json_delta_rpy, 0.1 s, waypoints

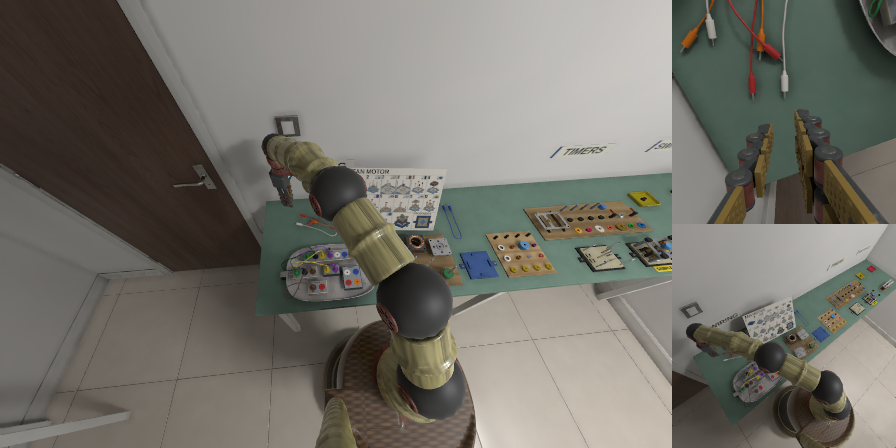R 679 377 181, 0 0 -100, -96 28 0, 21. Base. Camera 51 195 933, 55 -2 -83, -3 -100 0

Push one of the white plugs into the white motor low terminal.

{"arm": {"position": {"x": 0.3, "y": 0.0, "z": -0.4}, "rotation": {"roll": 0.0, "pitch": 0.2, "yaw": -0.6}}, "base": {"forward": 0.0, "left": 0.5, "turn_left": 0.0}}
